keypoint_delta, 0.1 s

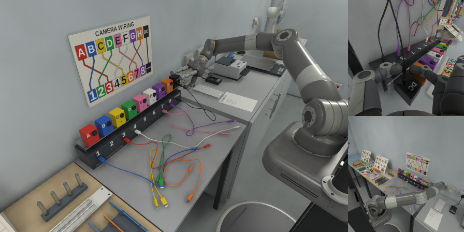R 57 566 1026, -58 64 -50, -38 -75 -54, 16, tips 0 -21 157, 30 124 157, 0 18 160, -30 124 157. Base. Camera 1558, 0 60 80, 100 -1 0

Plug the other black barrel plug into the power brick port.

R500500500499496499503503503t500502501i500500500m500498500r500499500 B500500500
